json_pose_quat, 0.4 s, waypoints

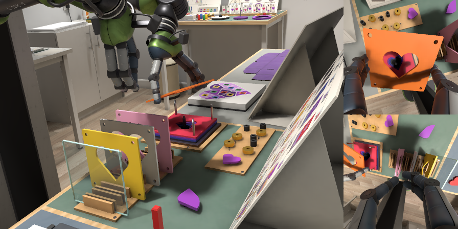R 414 -56 213, -1 17 -99, 26 -95 -17, 6, tips 0 -12 145, 12 11 146, -12 11 146. L 398 161 125, 35 -14 -92, -36 -93 1, 125, tips 0 71 145, 12 -71 146, -12 -71 146. Base. Camera 850 -637 414, -48 80 -36, 87 49 -8
{"right": {"position": [0.414, -0.056, 0.213], "rotation": [0.086, -0.987, -0.132, -0.006], "gripper": 0.006, "thumb": [0.000, -0.012, 0.145], "index": [0.012, 0.011, 0.146], "middle": [-0.012, 0.011, 0.146]}, "left": {"position": [0.398, 0.161, 0.125], "rotation": [0.038, 0.965, -0.179, 0.190], "gripper": 0.125, "thumb": [0.000, 0.071, 0.145], "index": [0.012, -0.071, 0.146], "middle": [-0.012, -0.071, 0.146]}, "base": [0.000, 0.000, 0.000]}

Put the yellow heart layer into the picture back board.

{"right": {"position": [0.408, -0.134, 0.171], "rotation": [-0.035, -0.999, 0.002, -0.002], "thumb": [0.000, -0.013, 0.145]}, "left": {"position": [0.399, 0.171, 0.090], "rotation": [-0.007, 1.000, -0.006, -0.002], "gripper": 0.110, "thumb": [0.000, 0.036, 0.150], "index": [0.012, -0.042, 0.151], "middle": [-0.012, -0.042, 0.151]}}
